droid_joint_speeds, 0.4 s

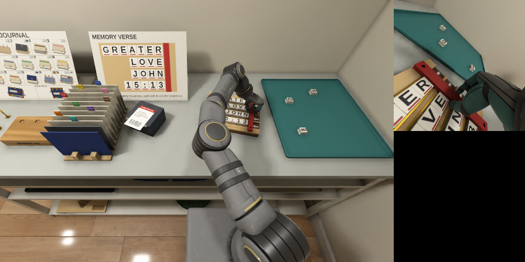R joints -35 79 -81 61 39 82 85, 571 -82 44, 1 -1 -100, -26 -96 1, 6, tips 13 27 104, 14 53 105, 5 38 52. Torso joints 450. Base. Head 0 53. Camera 14 159 634, 61 0 -79, 0 -100 0

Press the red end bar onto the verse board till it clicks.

[0.00, 0.02, 0.02, 0.00, 0.00, -0.02, 0.01, 1.00, 0.003, 0.000, 0.000, 0.000, 0.000, 0.000, 0.000, 0.000, 0.000, -0.001, 0.000, 0.000, 0.000, 0.00, 0.00]
